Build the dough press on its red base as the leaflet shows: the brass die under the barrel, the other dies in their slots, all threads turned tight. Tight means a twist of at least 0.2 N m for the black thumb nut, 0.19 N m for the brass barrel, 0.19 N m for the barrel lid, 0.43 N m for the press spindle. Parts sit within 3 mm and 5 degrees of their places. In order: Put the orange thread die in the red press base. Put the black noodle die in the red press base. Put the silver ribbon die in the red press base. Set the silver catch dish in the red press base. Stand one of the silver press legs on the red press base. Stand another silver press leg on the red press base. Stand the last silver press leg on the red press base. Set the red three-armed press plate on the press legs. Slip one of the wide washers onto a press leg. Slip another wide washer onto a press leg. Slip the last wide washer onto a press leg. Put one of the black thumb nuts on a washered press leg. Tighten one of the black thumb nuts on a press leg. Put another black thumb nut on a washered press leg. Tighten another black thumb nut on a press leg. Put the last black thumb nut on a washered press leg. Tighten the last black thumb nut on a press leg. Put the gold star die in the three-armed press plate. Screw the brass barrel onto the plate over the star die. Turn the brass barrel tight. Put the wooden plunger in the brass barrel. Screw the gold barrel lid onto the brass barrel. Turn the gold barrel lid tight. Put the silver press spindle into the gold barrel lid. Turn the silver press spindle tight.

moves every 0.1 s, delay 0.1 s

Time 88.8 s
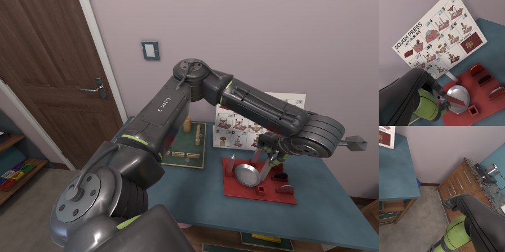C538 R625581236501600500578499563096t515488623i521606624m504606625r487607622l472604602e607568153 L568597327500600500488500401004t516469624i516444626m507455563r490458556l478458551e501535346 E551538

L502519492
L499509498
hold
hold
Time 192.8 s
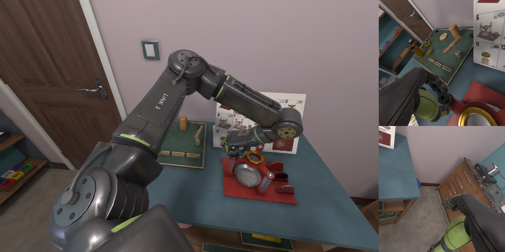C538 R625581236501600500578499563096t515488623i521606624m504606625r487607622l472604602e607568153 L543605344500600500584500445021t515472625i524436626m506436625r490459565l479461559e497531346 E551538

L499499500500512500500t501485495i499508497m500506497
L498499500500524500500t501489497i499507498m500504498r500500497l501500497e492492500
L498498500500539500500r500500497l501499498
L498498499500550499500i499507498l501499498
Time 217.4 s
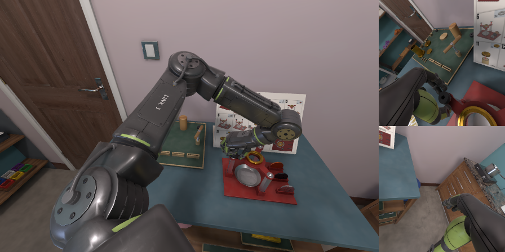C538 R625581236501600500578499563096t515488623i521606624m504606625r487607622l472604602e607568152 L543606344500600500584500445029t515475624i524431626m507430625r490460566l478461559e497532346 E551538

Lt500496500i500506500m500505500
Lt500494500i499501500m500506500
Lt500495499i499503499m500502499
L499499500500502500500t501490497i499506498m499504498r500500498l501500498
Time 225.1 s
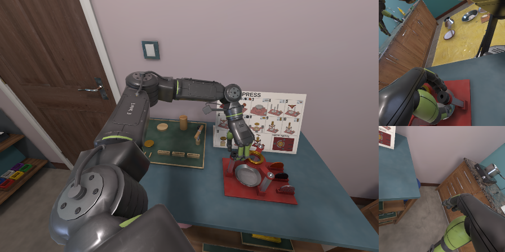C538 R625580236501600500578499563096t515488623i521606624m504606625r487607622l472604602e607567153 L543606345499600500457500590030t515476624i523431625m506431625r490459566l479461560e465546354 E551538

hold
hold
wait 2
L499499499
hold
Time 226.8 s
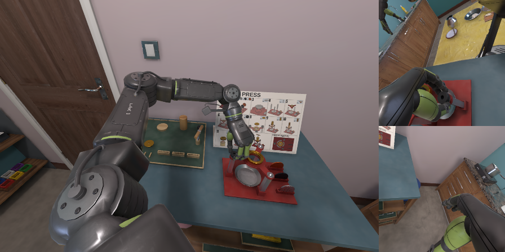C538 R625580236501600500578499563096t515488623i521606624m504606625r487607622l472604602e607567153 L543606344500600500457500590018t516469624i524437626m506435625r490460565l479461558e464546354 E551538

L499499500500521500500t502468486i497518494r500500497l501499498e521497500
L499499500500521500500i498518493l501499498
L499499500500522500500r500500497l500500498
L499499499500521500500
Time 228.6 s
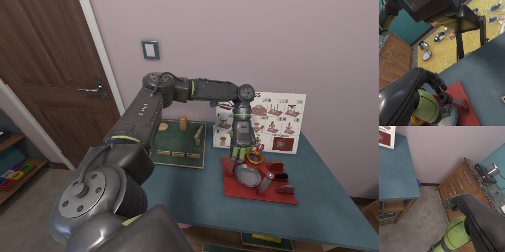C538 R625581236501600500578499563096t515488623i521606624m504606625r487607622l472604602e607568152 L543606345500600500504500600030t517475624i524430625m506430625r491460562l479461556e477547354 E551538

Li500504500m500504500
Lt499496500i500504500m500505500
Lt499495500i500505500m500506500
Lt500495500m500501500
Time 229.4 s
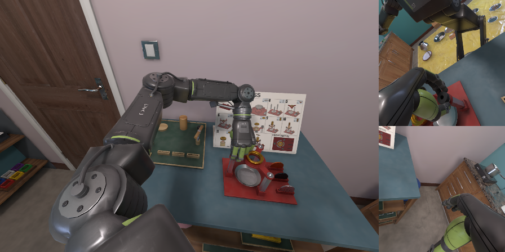C538 R625581236501600500578499563096t515488623i521606624m504606625r487607622l472604602e607568152 L543607345500600500504500600018t515469624i524436625m506435625r490460565l479461559e477547354 E551538

L499498499500514500500t502477491i498511496m499513495r500500497
L500498499500519500500l501499497e518497497
L500499499500521500500t502476491i498512496m500513495r500500497
L499498499500522500500t500473489i498514496m501514494l500500498
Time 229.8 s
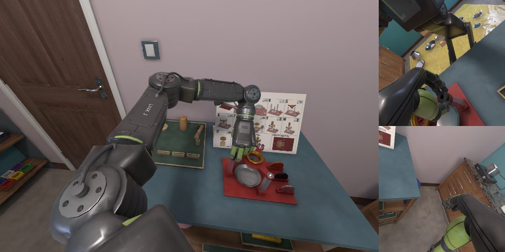C538 R625581236501600500578500563096t515488623i521606624m504606625r487607622l472604602e607567152 L543607344500600500525500597016t518468624i524436625m505436625r490459561l479460556e481546353 E551538

L498498499501522500500t499470487i498516495m501515493r500499497l500500498
L498499499501516500500t497468486i498516494m500515493l500500498
L499499499500508500500r500499497l500499498
Lt494468485l500499498
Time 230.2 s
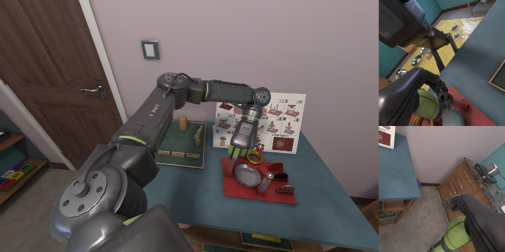C538 R625581236500600500578499563096t515488623i521606624m504606625r487607622l472604602e607567152 L543607344500600500549500587015t522468624i524438625m505438624r490459558l479460553e487546352 E551538

hold
Lm501514494r500499499l500499499
L499498500500505500500t493469486
L499498499500514500500e510498497
L499499499500520500500t492469485r500499499
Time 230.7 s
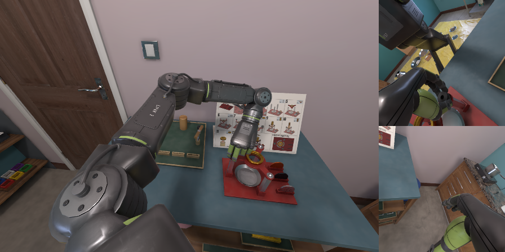C538 R625581236501600500578499563096t515488623i521606624m504606625r487607622l472604602e607567152 L543606344500600500552500585014t522467624i524437625m505438625r490458556l478458551e488547352 E551538

L499499500500522500500
L499498500500522500500t488469485m500512494e512495495
L499498499500522500500
L500498498501517500500t487471486i497513495m501514493
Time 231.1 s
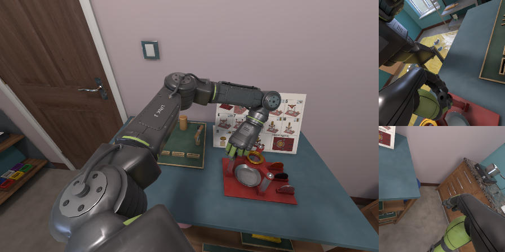C538 R625580236501600500578499563096t515488623i521606624m504606625r487607622l472604602e607567152 L543606345500600499576501565012t523466623i524439624m505438625r490457556l478458551e493545351 E551538

L500498498500509500500
Lt484473487m502515493
hold
hold
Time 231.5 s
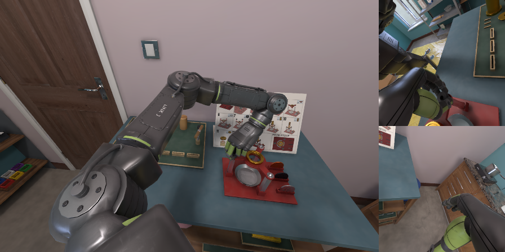C538 R625580236501600500578499563096t515488623i521606624m504606625r487607622l472604602e607567153 L543606344499600499585501553011t525465623i524439624m504438625r490457556l478458551e495545350 E551538

L500498498501510500500
L501499497500518499500i499509497
L502499495500521499500
L502499494500520500500t487475487i499503499m499518491e508492496
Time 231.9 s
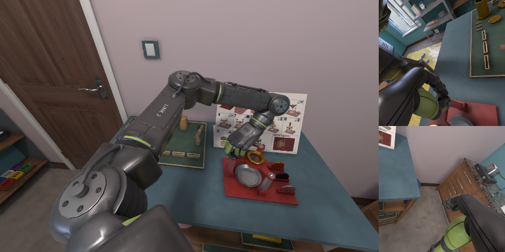C538 R625580236501600500578499563096t515488623i521606624m504606625r487607622l472604602e608567152 L543606345500600500591500542007t520463623i523445622m507436625r490457556l478458551e496544349 E551538

L502499495500513500500t499475487i498506497m498517492e507491496
Lt499474488i498507498m497520492
L502498493
L503498493500501499500t497481491i499508497
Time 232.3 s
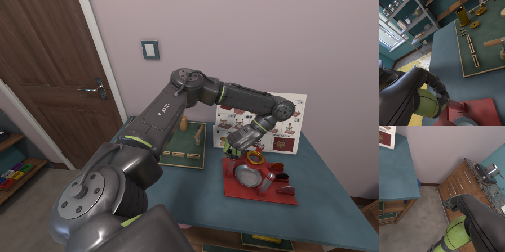C538 R625581236501600500578500563096t515488623i521606624m504606625r487607622l472604602e607567152 L542607345499600500597501525000t522454619i522447622m506436625r490457556l478458551e497542348 E551538

L503498493
Lt496490495i500504498m500514494r500501502l500501501
Lt494507502i501494501m501503498r500502506l501501503
Lt492520504i501487502m501496500r500501506l501502507
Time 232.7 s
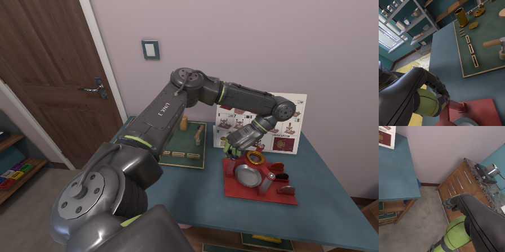C538 R625580236501600500578499563096t515488623i521606624m504606625r487607622l472604602e607567152 L543606345499600501597501523000t523454620i522444623m505436626r490457556l478458551e498542348 E551538

L503499494t491522504i501487502m501495500r500501507l501502506
Lt490523503m500495499
Lt491515500i500497500m500497499r500501503l500501502
Lt498504500m500499500
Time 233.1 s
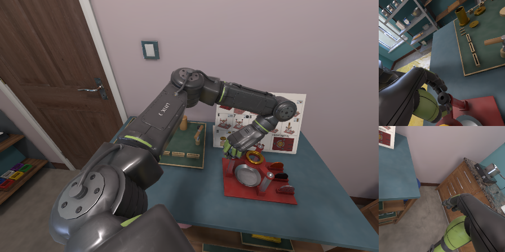C538 R625581236501600500578499563096t515488623i521606624m504606625r487607622l472604602e607567152 L543606344500600500597500523029t515476625i524431625m506431625r490459564l479461558e497542348 E551538

Lt501497500m500501500r500500501l500500501
L497500502t503495500
L497500502t502496500m500501500
hold
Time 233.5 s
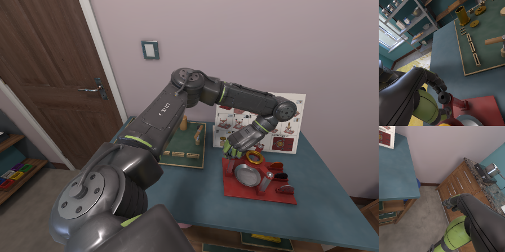C538 R625581236500600500578499563096t515488623i521606624m504606625r487607622l472604602e607567152 L543606344500600500597500524032t514478624i523431625m506430625r490460566l478461559e497542349 E551538

hold
L499499500
hold
L499499500500496500500
L499499500500486500500
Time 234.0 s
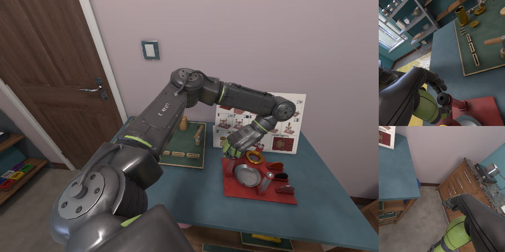C538 R625581236500600500578499563096t515488623i521606624m504606625r487607622l472604602e607567153 L543607345500600500597500525030t515476624i523431625m506431625r490459566l478461559e497542349 E551538

L498500501500472500500
L498500501500457499500e486505506
L498499501500448499500
L497498501500444500500e469503509
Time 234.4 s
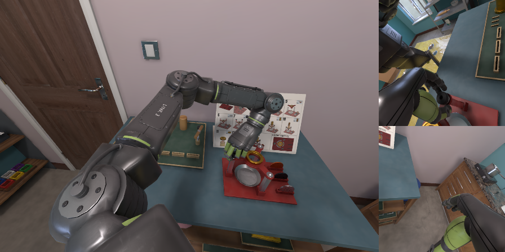C538 R625581236500600500578499563096t515488623i521606624m504606625r487607622l472604602e607568153 L543607345500600501573500568030t515476624i523431625m506431625r490459566l478461559e494544350 E551538

L497499500500443500500
L498499500500443499500e455499507
L498499500500445499500
L498498500500454499500
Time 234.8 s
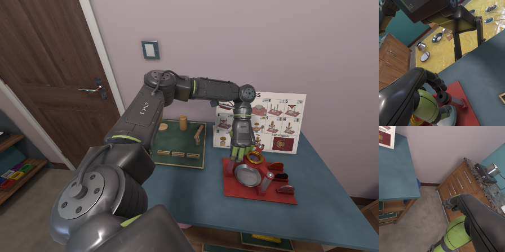C538 R625580236501600500578499563096t515488623i521606624m504606625r487607622l472604602e607567152 L543607345499600501496499600030t515476624i523431625m506430625r490459566l478461559e478545354 E551538

L499498499499467499500
L499499499499483499500
L499499500500495499500
hold
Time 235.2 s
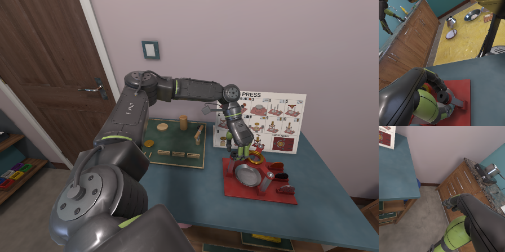C538 R625580236501600500578499563096t515488623i521606624m504606625r487607622l472604602e607568153 L543607345500600499456500590030t515476624i523431625m506430625r490459566l478461559e464546354 E551538

hold
L499499499
hold
L500499498
L500498497m500501500e504496500
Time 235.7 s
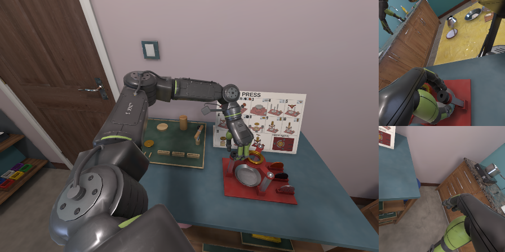C538 R625580236501600500578499563096t515488623i521606624m504606625r487607622l472604602e607568153 L542606345500600500456500590030t515476624i523431625m506430625r490459566l478461559e464546354 E551538

L500498498
hold
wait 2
Lt500495500i500504500m500505500
hold
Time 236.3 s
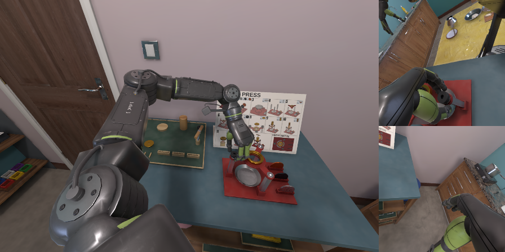C538 R625581236501600500578499563096t515488623i521606624m504606625r487607622l472604602e607568153 L543606345500600500457500590030t515476624i523431625m506431625r490459566l478461559e464545354 E551538

Lt500495500i500505500m500505500
Lt500495500i500505500m500500499
Li500505500
L499500500t501494498i500503499m500505498
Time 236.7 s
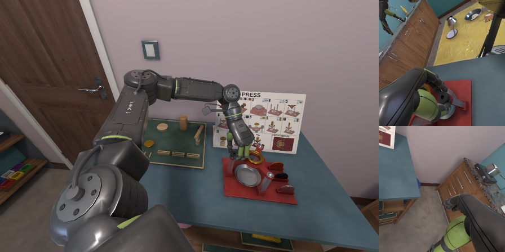C538 R625581236501600500578499563096t515488623i521606624m504606625r487607622l472604602e607568153 L543606345500600500457500590021t515471625i524436626m506434625r490459566l478461559e464545354 E551538

Lt502482494i499508497m499512496r500500498l500499498
L499500500500501500500t502476491i498511496m499514495r500500497l501500497
L499499500500509500500i498511496l501499497
L499499500500517500500i498511496m500513495r500500497l501499498
L500499500500521500500r500500497l501500498
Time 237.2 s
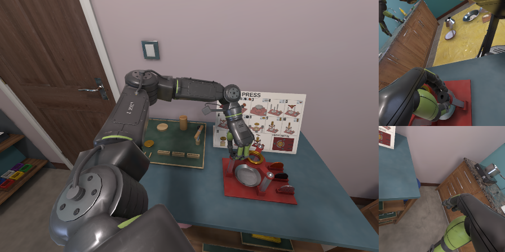C538 R625581236501600500578499563096t515488623i521606624m504606625r487607622l472604602e607568153 L543606345500600500462500592017t516468624i524437625m506436625r490459563l479461557e466545354 E551538

L499499499501522500500t500475490i498514496m500514495l500500498
L499499499501521500500t499471488i498516495m500514495r500500497l500500498e521498499
L498499500500520500500t497468486i498518494m500515494l500500498
L498499500500513500500t495468486i498518493r500499497l500499498
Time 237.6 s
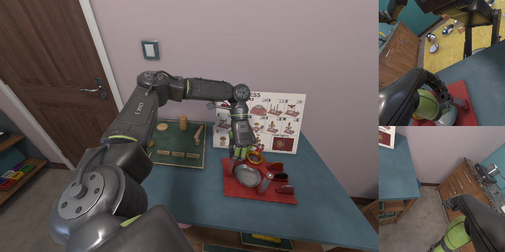C538 R625581236500600500578500563096t515488623i521606624m504606625r487607622l472604602e607568152 L543607344500600500492500600016t522468624i523436625m506438625r490460560l479460554e474545354 E551538

Lt493469486l500499498
Lt491469485m499512494
Lt490469485r499499499l500499499
L497499500500502501500
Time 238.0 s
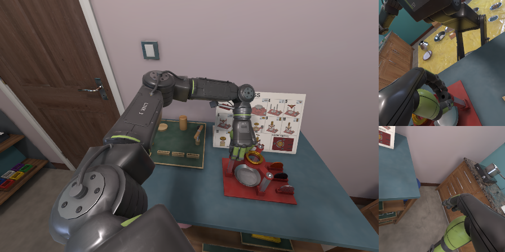C538 R625581236500600500578499563096t515488623i521606624m504606625r487607622l472604602e607567152 L543607345500600500503500600015t524468624i523436625m506439625r491459557l479459552e476545354 E551538

L497499500500509501500t489469486r499499499
L498499500500517500500
L499499499500521500500t489470486m502514494r500499499e520499497
L499499499500520500500
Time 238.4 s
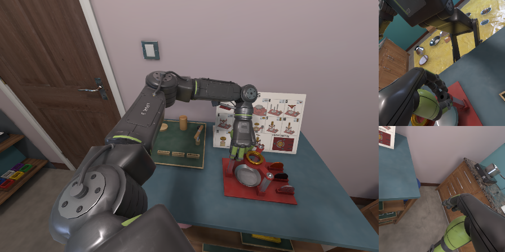C538 R625581236501600500578499563096t515488623i521606624m504606625r487607622l472604602e607567152 L543607345500600500516500599014t522467623i524437625m504438625r490458556l478458551e480546354 E551538

L498499499501513500500t487470486
hold
Lm500511495
hold
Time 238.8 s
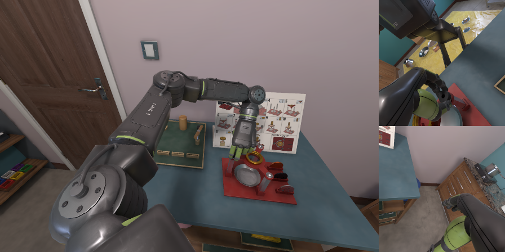C538 R625581236500600500578500563096t515488623i521606624m504606625r487607622l472604602e606567152 L543606344500600500534500594015t519468624i525435625m506440624r490457556l478458551e484545353 E551538

L496499500500502501500
L497499500500510501500
L497499500500518500500
L496499500500521500500t490470485e515497496
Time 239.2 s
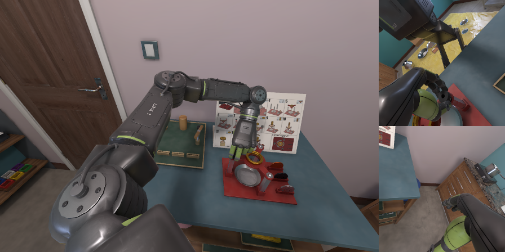C538 R625581236500600500578499563096t515488623i521606624m504606625r487607622l472604602e607567152 L543606344500600500539500592015t518468624i524435625m505440624r490457556l478458551e486545352 E551538

L496499500500522500500
L495499500500523500500
L496499501500521500500t502475489i496523492m501506498
L498499503501513500500t515483493i497517494m500510495
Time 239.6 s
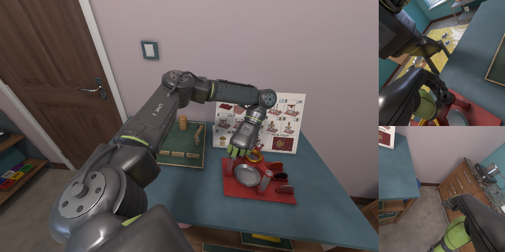C538 R625581236500600500578499563096t515488623i521606624m504606625r487607622l472604602e606567153 L543606344500600499566501575000t503454617i524438624m506445622r490457556l478458551e491545351 E551538

Lt515486495m499513494
Lt514487495i499515494m498514493
Lt513487495i498516494
Lt512488495m498515493
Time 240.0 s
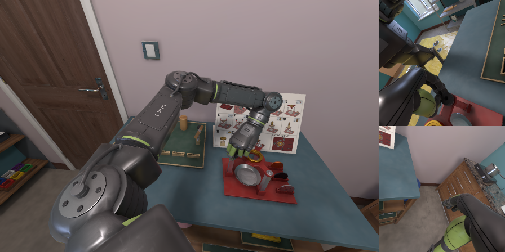C538 R625581236500600500578499563096t515488623i521606624m504606625r487607622l472604602e607568154 L543606344499600499575501566000t505448616i523441624m507443624r490457556l478458551e493545351 E551538

Lt509497499i499511496m498509495r500501502l500501501
Lt505514505i501499499m499498499r500501503l501503503
Lt503526507i501491500m499490500r500502508l501502507
Lt503528508i501489501m500490501r500501505
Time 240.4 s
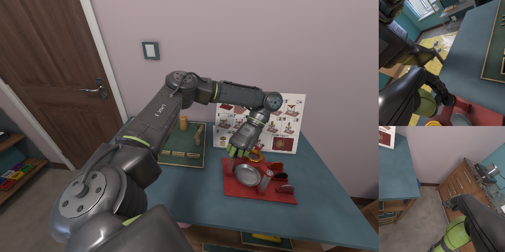C538 R625580236501600500578499563096t515488623i521606624m504606625r487607622l472604602e607568154 L543606344499600499575501566000t505448616i523440624m507440625r490458558l479460553e493545351 E551538

Lt505532509l500500504
Lt511525505r500500502l500500502
Lt512511502i499500500
Lt506499500i500501500r500500502
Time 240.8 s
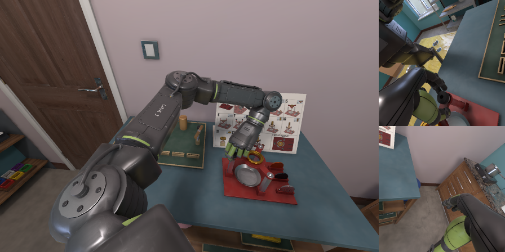C538 R625581236500600500578500563096t515488623i521606624m504606625r487607622l472604602e607568153 L543607344499600500574501567036t512482625i524430626m507431626r490459564l479461559e493545350 E551538

L498498498t501493500r500500502
L498498498
hold
hold
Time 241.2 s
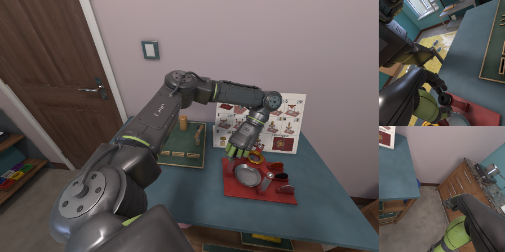C538 R625580236501600500578499563096t515488623i521606624m504606625r487607622l472604602e607567153 L543606344500600500574500567031t516477625i524431626m507431626r490459566l479461559e493544351 E551538

hold
hold
Lt500493500i500506500m500506500
hold
Lt500493500i500506500m500506500
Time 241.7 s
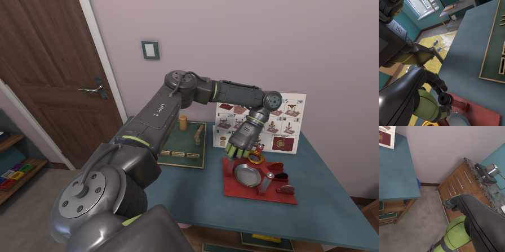C538 R625580236500600500578499563096t515488623i521606624m504606625r487607622l472604602e607567153 L543606344500600500574500567024t515473625i524434626m507434626r490459566l479461559e493544351 E551538

Lt500499499i500506499m500501499
Lt500491498i499504499m499504499
Lt501478493i498509497m499510496r500500498l500500498
Lt502471490i497512496m499513495r500500497
L499499499500502500500l501500497
